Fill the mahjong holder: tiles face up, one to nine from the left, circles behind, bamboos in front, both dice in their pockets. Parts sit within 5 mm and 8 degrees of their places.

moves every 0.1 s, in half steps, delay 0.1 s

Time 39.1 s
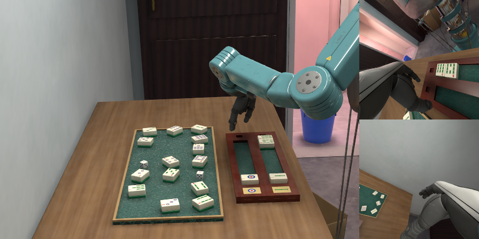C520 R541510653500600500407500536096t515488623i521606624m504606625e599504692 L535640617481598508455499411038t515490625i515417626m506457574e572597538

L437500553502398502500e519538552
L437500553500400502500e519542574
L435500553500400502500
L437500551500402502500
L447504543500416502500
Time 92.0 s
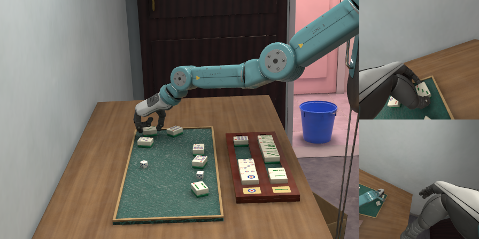C520 R541510653500600500407500536096t515488623i521606624m504606625e599505692 L473648636494591540599500514024t515481625i515429626m507456574e562591583

L518464484t501489498i501511497m500500497
L539468463500502500500t501486497i502513497e527544433
L561474443500504500500m500500497
L581482427500506498500t500486497i501514497m500500497
L592488416500506498500m500500497
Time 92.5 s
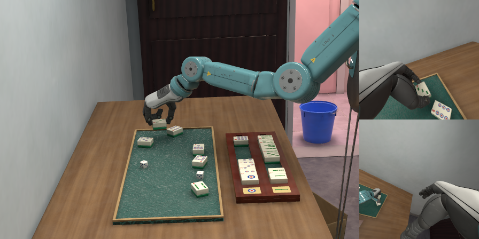C520 R541510653500600500407500536096t515488623i521606624m504606625e599504692 L485641625495591540599500512022t515479624i516430625m507456570e571603565

L598496412500508500500t501487497m500500497
L598500412
L598502412500506498500i502514497m500500497
L598500410500506498500e580494389
L598502410500508498500m500500497
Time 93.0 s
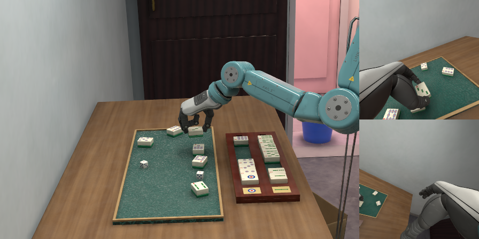C520 R541510653500600500407500536096t515488623i521606624m504606625e599504692 L511640601497591540600501507022t515479624i515430625m507456565e592609536

L598502410
L598502410500506498500
L598500410500506500500m500499499
L596504412500506500500
L594508414500506500500
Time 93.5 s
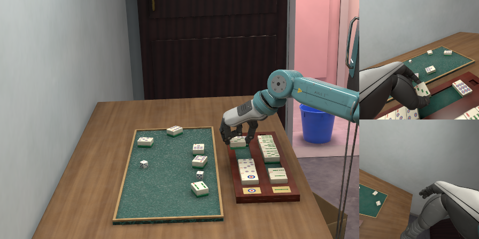C520 R541510653500600500407500536096t515488623i521606624m504606625e599504692 L538640578499591541600501501022t515479624i515430625m507455563e618596510

L583512424500506498500
L567514437500504498500
L543512457
L524510478
L510506492500502500500
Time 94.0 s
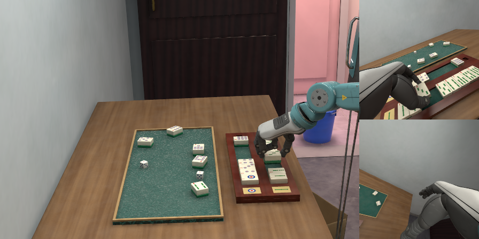C520 R541510653500600500407500536096t515488623i521606624m504606625e599504692 L553643564501591541600500498022t515479624i515430625m507455563e634582501

hold
hold
L500510502498500500500
L502520504498502500500
L500524502
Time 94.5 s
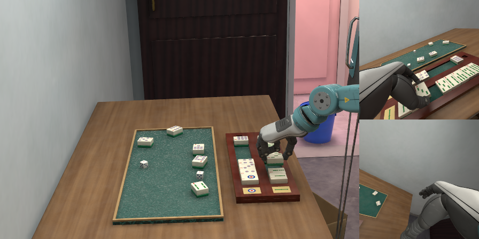C520 R541510653500600500407500536096t515488623i521606624m504606625e599504692 L554645564501592540600500497022t515479624i515430625m507455563e634582502

L500522500
L500518498
L500512498
L500506498
L500502498
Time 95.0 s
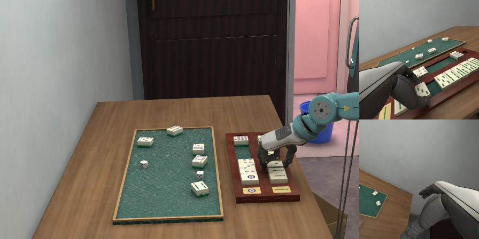C520 R541510653500600500407500536096t515488623i521606624m504606625e599504692 L554649563501592540600500497022t515479624i515430625m507455563e634584503

hold
hold
L500502500t500490498i502510498
L500502498500502502500t500497500i501504500
L500502498t500501500i500499500
L500500498t500501500i499499500
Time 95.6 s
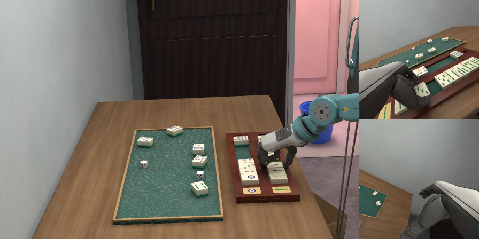C520 R541510653500600500407500536096t515488623i521606624m504606625e599504692 L553650563501592540600501496024t515481624i515428626m507455563e634583502

L500496500t500502500i500498500
L498488500498498500500t500502500i500498500
L492474502498492500500t500505500i500494500m500501502
L480466508498482500500t500509500i500490500m500501505
L452466521494462498500t500506500m500502507e497578558
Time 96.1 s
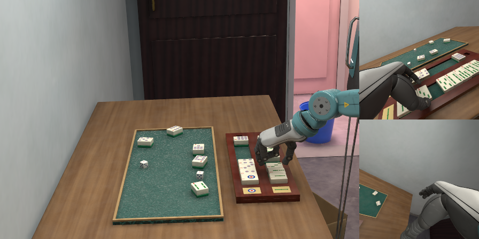C520 R541510653500600500407500536096t515488623i521606624m504606625e599504692 L551645564498592539600501502033t515486624i515422626m507456565e635586504

L423470529490438498500m500501507e464620599
L403478538488422496500m500500506e422632631
L395488540486414494500e389618658
L393494542488412490500e365586676
L393498546490414488500e355546675
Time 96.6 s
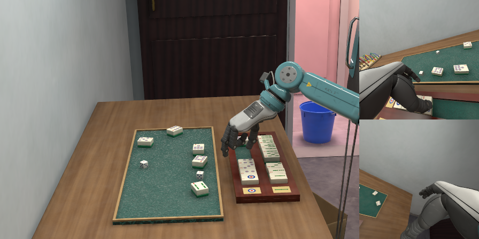C520 R541510653500600500407500536096t515488623i521606624m504606625e599504692 L526640572481596522575500566038t515489624i515417626m507457573e614615540

L405502542492424490500e365508641
L423506533492438492500e390486606
L450510519494460494500
L474510510498480496500
hold
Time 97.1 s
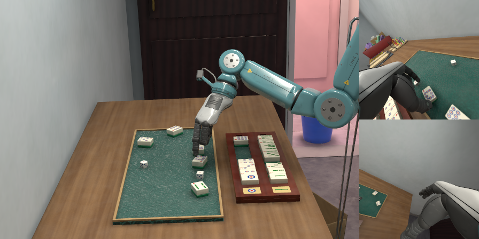C520 R540510653500600500407500536096t515488623i521606624m504606625e599505692 L509642579481598507536500593038t515489624i515417626m507457574e589614565

hold
L500502500
hold
L500502500t500497500i500501499
L500514500t500494500i500504499
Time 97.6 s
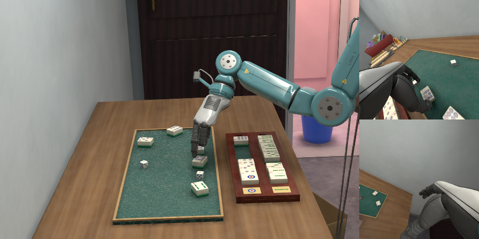C520 R541510653500600500407500536096t515488623i521606624m504606625e599505692 L508642579481598507536500593037t515489624i515417626m507457574e589614566

L500526498t500495500i500505500
L500532498t500496500i500505500
L500530500t500497500i500505500
L502524500t500497500i500505500
L500516500500498502500t500496500i500504500
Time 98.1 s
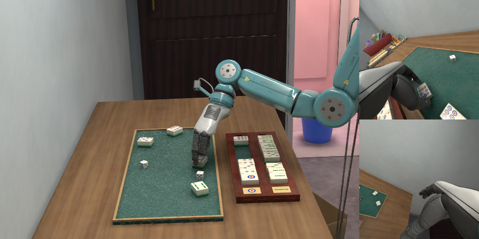C520 R541510653500600500407500536096t515488623i521606624m504606625e599505692 L508649579481598507536500593027t515482624i515425625m507457574e591615566

Lt500496500i500504500
L500500500500500500500t500496500i500504500
L500492500t500499500i500501500
L500482500t500495499i501505499m500500499
L504470504500506500500t501490498i502510498m500500497
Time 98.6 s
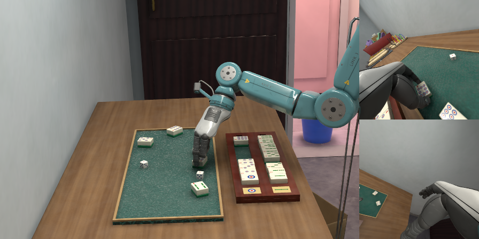C520 R541510653500600500407500536096t515488623i521606624m504606625e599505692 L508649579480598507536500593023t515480624i515428625m507457573e591615566

L512464510500516500500t501488498i502512498
L530466523500538500500m500500497e525508464
L549472535500560500500t501487498i501513498m500500497e541510443
L563480545500576500500i501513497m500500497e553508429
L569488551500586500500m500500497e551502421
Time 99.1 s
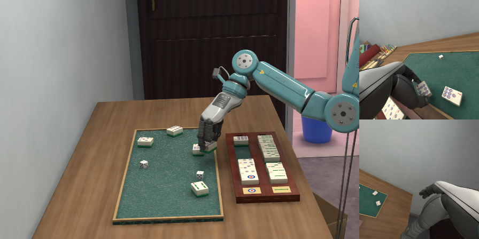C520 R541510653500600500407500536096t515488623i521606624m504606625e599504692 L520640588486598515576501566021t515479624i516429625m507456568e599616555

L571498553500588500500e544492415
L569506553500586498500m500500497
L561510547502576498500
L549514539502562500500
L530512525502540500500m500499498
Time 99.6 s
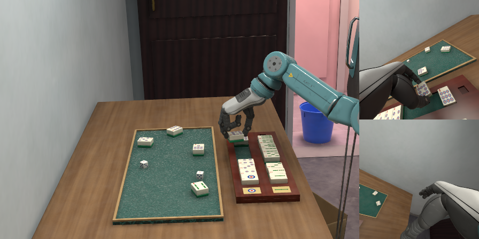C520 R541510653500600500407500536096t515488623i521606624m504606625e599504692 L535642599498598520600501508021t515479624i516429625m507456565e607613536

L514508512502522498500
L504504504
hold
hold
hold
L500510498
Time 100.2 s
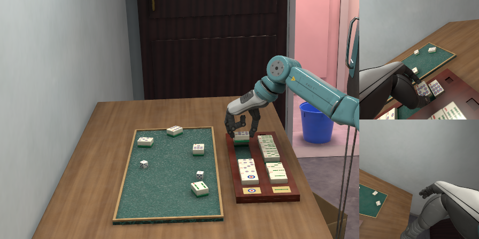C520 R541510653500600500407500536096t515488623i521606624m504606625e599504692 L537643601500598521600500498022t515479624i516429625m507455563e607612534

L500520498500498500500
L502524500
L502520500
L500516502
L498512504
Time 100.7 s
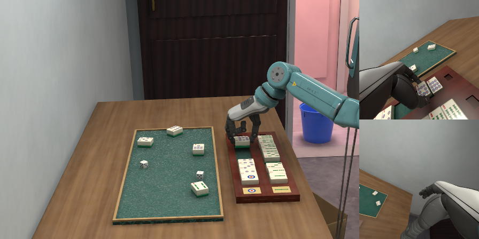C520 R541510653500600500407500536096t515488623i521606624m504606625e599504692 L538648601500598521600500499022t515479624i516429625m507455563e609612534

L500508502
L500502500
L500500500
hold
Lt501490498i500509498
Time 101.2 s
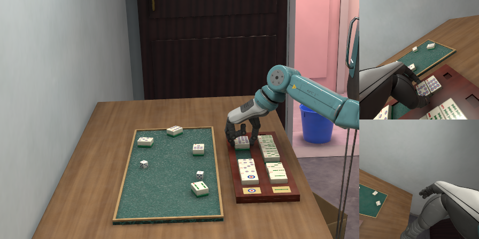C520 R541510653500600500407500536096t515488623i521606624m504606625e599504692 L538649601500598521600500499022t515479624i516429625m507455563e609612535

L500502502t500497500i500503500
L500504504t500501500i500499500
Lt500501500i501499500
L500500502t500502500i500499500
L500494500t500502500i500498500
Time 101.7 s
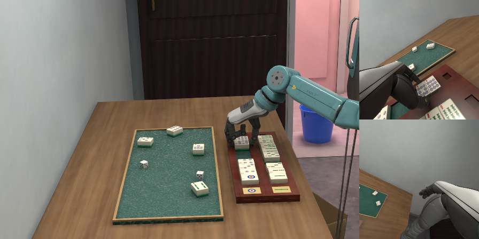C520 R541510653500600500407500536096t515488623i521606624m504606625e599504692 L538650602500598521600500499025t515481625i515427626m507455563e609613535

L498488500t500506500i500494500m500500502
L490474502t500508500i500491500m500501506
L474466506498502502500m500502507
L440464513494506502500m500501507e432494519
L406470522490510500500m499500505
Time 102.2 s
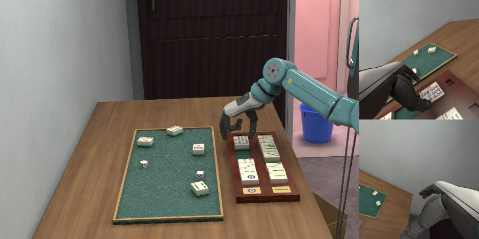C520 R541510653500600500407500536096t515488623i521606624m504606625e599505692 L531643603500598519600501497036t515489625i515418626m507457571e601612537

L382478528490512500500i500499500
L371488532490512500500m500499502
L367494532488512502500
L367498534488512502500m500500501
L369500534488512502500
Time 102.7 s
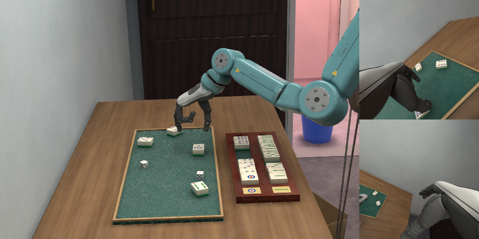C520 R541510653500600500407500536096t515488623i521606624m504606625e599505692 L498640611501600508599500486038t515490625i515417626m506456574e574604554

L373500532488512502500
L390504528490510504500
L412508522494508504500
L446512513496506504500
L472512507
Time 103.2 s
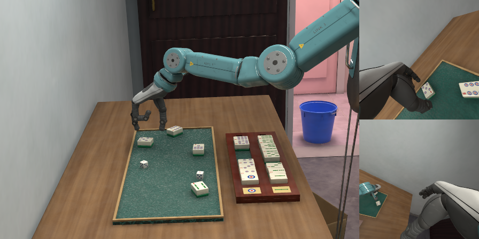C520 R540510653500600500407500536096t515488623i521606624m504606625e599505692 L472641617501600501597500477038t515490625i515417626m506457574e557588573

hold
hold
hold
L500502500
hold
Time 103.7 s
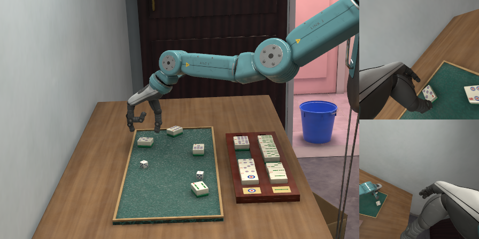C520 R541510653500600500407500536096t515488623i521606624m504606625e599505692 L471642618500600500597500477038t515490625i515417626m506457574e557587575

L500504500t500498500i500502500
L500514500t500495500i500505500
L500526500498500500500
L500532500t500496500i500505500
L500528500t500496500i500505500
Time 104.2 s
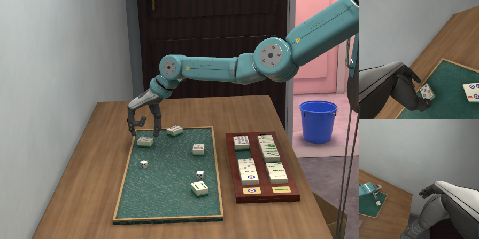C520 R541510653500600500407500536096t515488623i521606624m504606625e599505692 L471648617500600499597500477030t515485625i515423626m506457574e557587577

L500522500t500496500i500505500
L500516500t500496500i500506500
Lt500496500i500506500
Lt500495500i500506500
L500492498t500497499i500503499
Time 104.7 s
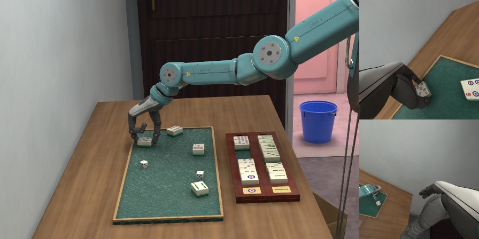C520 R541510653500600500407500536096t515488623i521606624m504606625e599505692 L471650618500600500597500477023t515481625i515429626m506457574e557586578

L502480498500502500500t501493498i501508498m500500498
L506468496500508500500t501488498i501512497m500500497
L514464492500520500500t501487498i501513497m500500497
L536468479500546498500t501486498m500500497
L557472467500570498500i502513497m500500497e516524402
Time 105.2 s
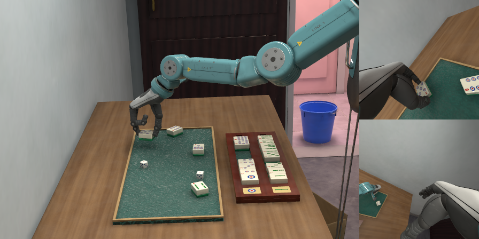C520 R541510653500600500407500536096t515488623i521606624m504606625e599505692 L474643615500600499592500461022t515480624i515430625m506457571e558590569

L573480457500590500500m500500497
L581490455500600498500m500500497
L583496454502604498500
L581498455502606498500i501514497m500500497
L581498453502606498500
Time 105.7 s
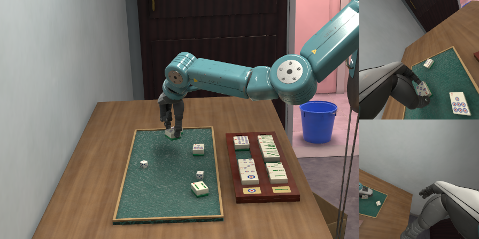C520 R541510653500600500407500536096t515488623i521606624m504606625e599505692 L495640604499600499528499404021t515479624i515430625m506456566e562591547

L581500453500604498500m500500497
L581500453500604498500
L581500455500604498500
L581498453500604498500m500499499
L583500452500604498500
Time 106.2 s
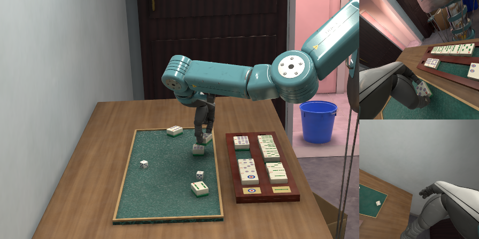C520 R540510653500600500407500536096t515488623i521606624m504606625e599505692 L517640591498600500438499422022t515480624i515430625m506456563e561588542

L581504453498604498500e496482480
L577508457498600498500e489464468
L567512461498586498500e489464468
L555514467500568496500e494472476
L536512479500544498500e496484488
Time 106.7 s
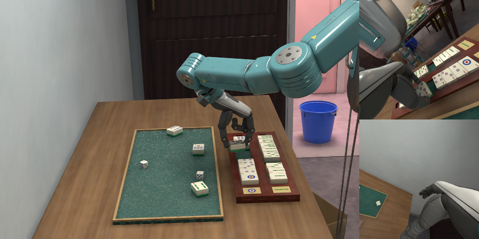C520 R541510653500600500407500536096t515488623i521606624m504606625e599505692 L535642580499600501400499492022t515480624i515430625m506455563e559581535

L516508490500522498500
L506504496
hold
hold
Lt500487497
L500502500
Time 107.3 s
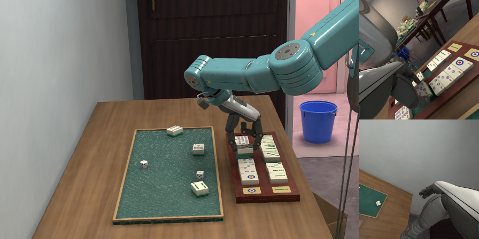C520 R541510653500600500407500536096t515488623i521606624m504606625e599505692 L538643579500600501400500502022t515480624i515430625m506455563e559580534

L498510498500502502500
L498518498
L500520500
L500520500
L500518498
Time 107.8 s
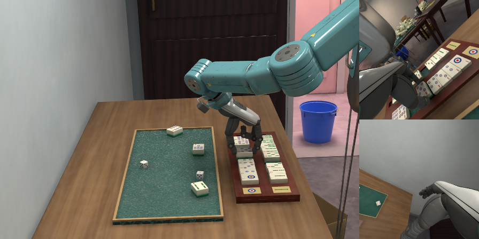C520 R541510653500600500407500536096t515488623i521606624m504606625e599505692 L537647579499600501400499503022t515480624i515430625m506455563e560582535

L500514498
L500506498
hold
L500500500
hold
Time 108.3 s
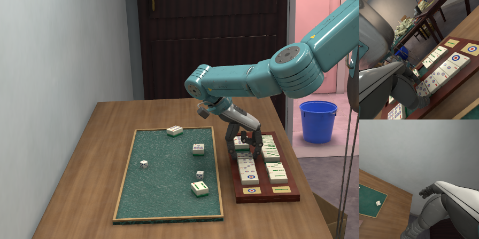C520 R541510653500600500407500536096t515488623i521606624m504606625e599505692 L537649578500600501400500503022t515479624i515430625m506455563e560582535

Lt500490499i502510498
L500502498t500497500i501503500
Lt500501500i500499500
L500502498t500501500i499499500
Lt500502500i499498500
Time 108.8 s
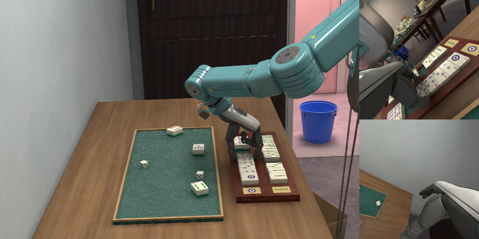C520 R541510653500600500407500536096t515488623i521606624m504606625e599505692 L537649578499600501400499503024t515481624i515428626m506455563e560582535

L500496500502502500500t500502500i500498500
L500488500502500500500t500505500i500493500m500500502
L496474496500494500500t500508500i500490500m500501506
L490466488500482500500t500506500m500500506
L477464472504460500500t501503500m500500506
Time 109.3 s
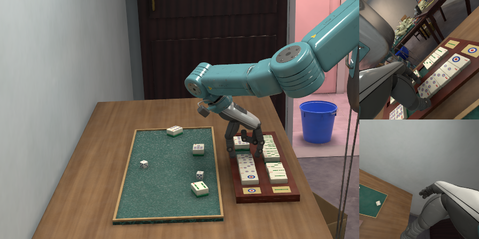C520 R541510653500600500407500536096t515488623i521606624m504606625e599505692 L536645577499600501400499497036t514488625i514418626m506456568e560581533

L465470457508438502500i501499500m500500506
L457480445508420502500
L453490441508412504500
L451496439508410506500
L451500439508410506500e543470439
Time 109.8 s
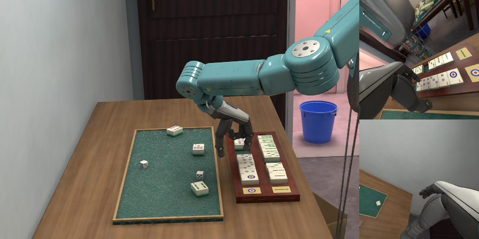C520 R541510653500600500407500536096t515488623i521606624m504606625e599505692 L526640565494600506421499439038t515489624i515417626m506456574e568575517

L451500439506408508500
L451500441504410510500
L453500445504410510500
L453502447502414510500
L459504453500426510500
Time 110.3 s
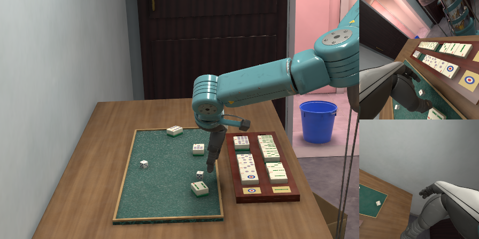C520 R541510653500600500407500536096t515488623i521606624m504606625e599504692 L513640549484599501493500400038t515489624i515417626m506456574e579566504

L467508463500440508500
L480510476500462506500
L490512490500482502500
hold
L500504500498498500500
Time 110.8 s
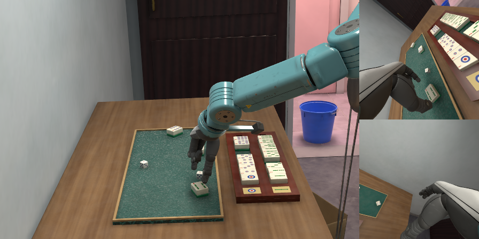C520 R541510653500600500407500536096t515488623i521606624m504606625e599504692 L507642542480598494531500405038t515489624i515417626m506456574e581563502

hold
hold
L500514500t500497500i500502500
L500528500t500495500i500504500
L502532500502500500500
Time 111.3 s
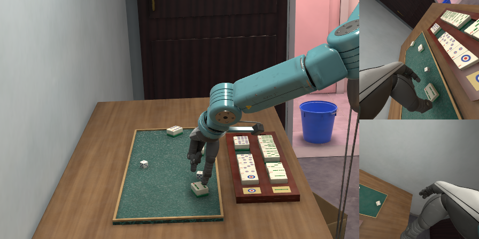C520 R541510653500600500407500536096t515488623i521606624m504606625e599504692 L507644542480598493532500405036t515488624i515418626m506456574e581565502

L502528500t500496500i500505500
L500522500t500496500i500505500
L498514500i500506500
L498506500t500496500i500506500
L500500500t500496500i500507500
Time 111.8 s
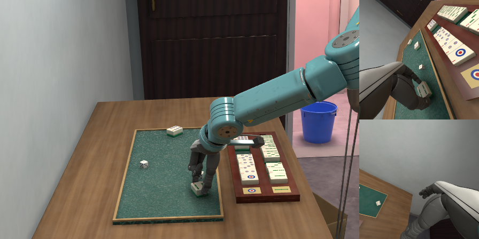C520 R541510653500600500407500536096t515488623i521606624m504606625e599504692 L507650542480598494532500405026t515482625i516426626m506456574e581569504

L500490500t500496500i500507500e496486496
L502480500i500504499
L506470504500496500500t500492498i500508497m500500498
L514466510500490500500t500486497i501513496m500500497
L524472516500482500500t501486497m500500497
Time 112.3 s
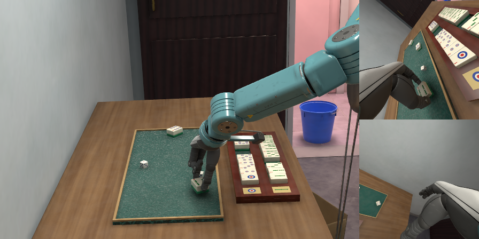C520 R540510653500600500407500536096t515488623i521606624m504606625e599505692 L508645542480598493534500406023t515481624i515430625m506456573e582563501

L532484519500476500500t501486497i502513497m500500497
L534490521500474500500m500500497
L534488523500474500500m500500497
L534490523500474498500m500500497
L534494523502474498500
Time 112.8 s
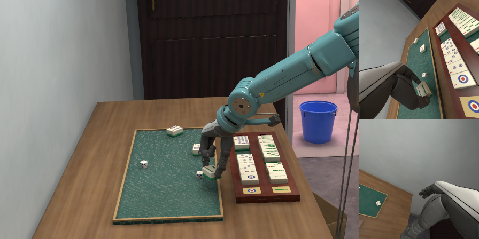C520 R541510653500600500407500536096t515488623i521606624m504606625e599505692 L516641548482598488553500415022t515480624i515430625m506456568e584552498

L534496523502474500500m500500497
L532496521500474500500
L530496521500474500500
L532498523500472500500m500499498
L555500535500458500500
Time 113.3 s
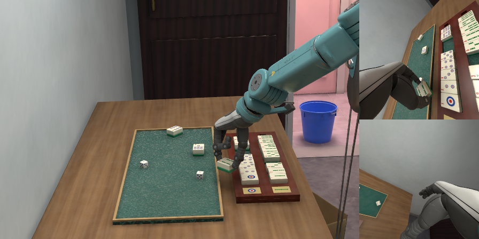C520 R541510653500600500407500536096t515488623i521606624m504606625e599505692 L525640553486598485571500430022t515480624i515430625m506456564e585551497

L577502553500440500500
L587502560500432502500
L587504558500432502500
L575508547500440500500
L563512537500450498500
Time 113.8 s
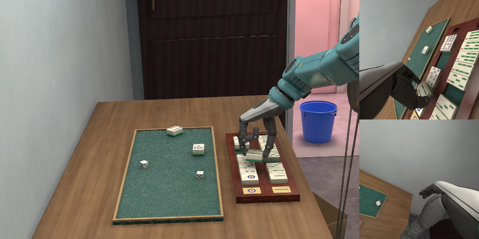C520 R541510653500600500407500536096t515488623i521606624m504606625e599505692 L546641567494598481597501477022t515480624i515430625m506455563e587574503

L540512525498468498500
L520508514498484500500
L508504504498494500500
hold
L500502500
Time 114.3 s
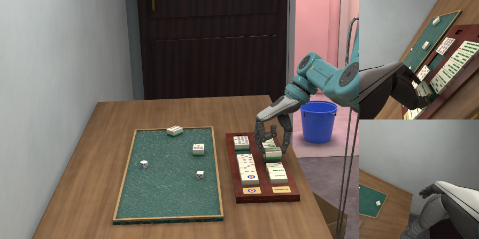C520 R541510653500600500407500536096t515488623i521606624m504606625e599504692 L554643572499598479600500497022t515480624i515430625m506455563e588585508

hold
hold
hold
L500510500500498500500
L500520500
L500522500e500504504
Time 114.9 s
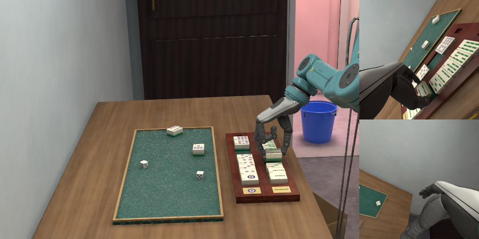C520 R541510653500600500407500536096t515488623i521606624m504606625e599505692 L554645572499598479600500498022t515480624i515430625m506455563e589586509

L500520500e498500502
L500516498e500502502
L500514500
hold
hold
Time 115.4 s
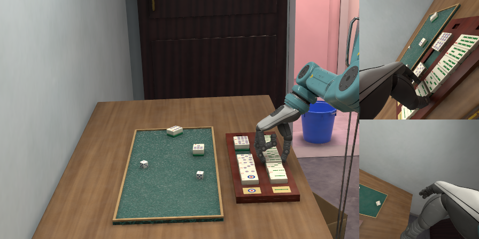C520 R540510653500600500407500536096t515488623i521606624m504606625e599505692 L554649572499598479600500498022t515480624i515430625m506455563e589587510

hold
L500502500t501493499i501507499
L500504500t500499500i500501500
Lt500501500i500499500
Lt500502500i500499500
L500494500t500502500i500498500
